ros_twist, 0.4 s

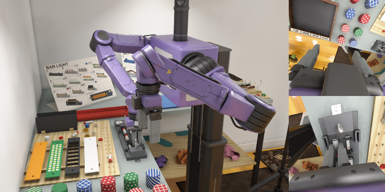R 263 21 861, 1 1 -100, 100 -9 0, 12. L 349 421 1133, 0 0 -100, 0 -100 0, 94. Base. Camera 613 1155 1540, -30 -88 -36, -94 33 -1

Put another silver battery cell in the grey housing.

right_twist: {linear: {x: 0.000, y: 0.000, z: 0.007}, angular: {x: 0.00, y: 0.00, z: 0.00}}
right_gripper: {position: 0.000}
left_twist: {linear: {x: 0.000, y: 0.000, z: 0.000}, angular: {x: 0.00, y: 0.00, z: 0.00}}
left_gripper: {position: 0.094}
cmd_vel: {linear: {x: 0.000, y: 0.000}, angular: {z: 0.000}}
